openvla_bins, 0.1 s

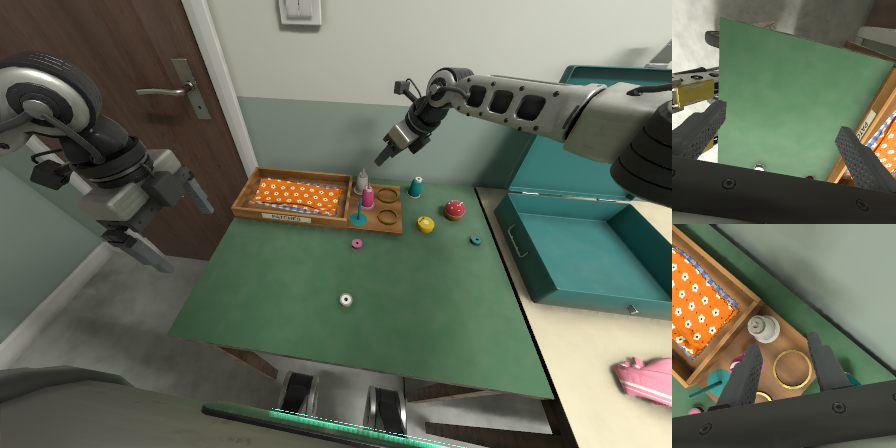R 131 -175 580, -34 30 89, 71 -54 45, 45. L -244 16 366, 10 65 75, 14 -76 64, 110. Base. Head 9 50. Camera 1240, 0 -64 -76

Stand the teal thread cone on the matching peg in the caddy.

146 129 129 128 128 128 105 128 128 128 128 128 128 255 128 128 128 128 128
